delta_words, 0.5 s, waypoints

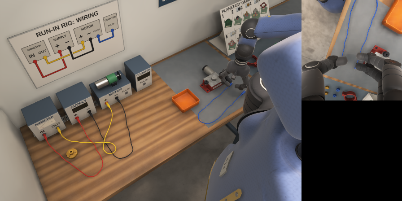R 410 1018 893, 2 100 5, -82 -1 57, 21, tips 0 -23 159, 15 21 160, -15 21 160. Base. Camera 1142, -2 79 62, 100 3 0

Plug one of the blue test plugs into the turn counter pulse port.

R right 89 down 72 away 26 tipnear 1 cw 7 close 1t500501500i500499500m500500500 B500500500
